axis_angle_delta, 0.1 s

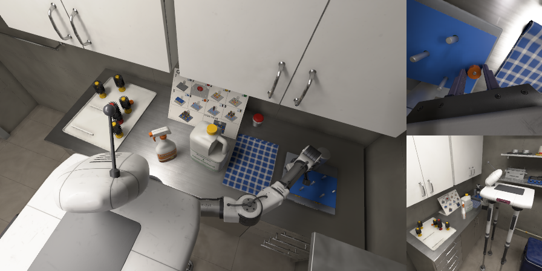R 636 -535 62, -1 1 -100, -55 83 1, 38. Base. Camera 66 -248 1124, 51 16 -85, 34 -94 3

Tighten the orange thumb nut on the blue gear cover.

position: 0.0 0.0 0.0; rotation: 0.00 0.00 1.00 5.5
base: 0.0 0.0 0.0
